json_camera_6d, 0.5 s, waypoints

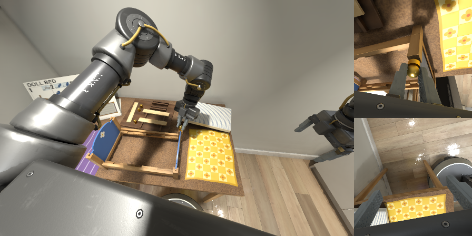R 486 93 436, 0 64 77, -8 77 -64, 110. L 21 42 601, -26 83 49, 79 48 -39, 20. Base. Camera 638, 0 -64 -77
{"right": {"position": [0.486, 0.093, 0.436], "rotation": [0.997, 0.063, -0.050, -0.080, 0.766, -0.638], "gripper": 0.110}, "left": {"position": [0.021, 0.042, 0.601], "rotation": [0.557, -0.280, 0.782, 0.788, 0.476, -0.391], "gripper": 0.020}, "base": [0.000, 0.000, 0.000]}

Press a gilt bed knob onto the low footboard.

{"right": {"position": [0.486, 0.093, 0.435], "rotation": [0.997, 0.063, -0.050, -0.080, 0.766, -0.638], "gripper": 0.110}, "left": {"position": [0.022, 0.047, 0.606], "rotation": [0.565, -0.275, 0.778, 0.784, 0.474, -0.402], "gripper": 0.000}, "base": [0.000, 0.000, 0.000]}
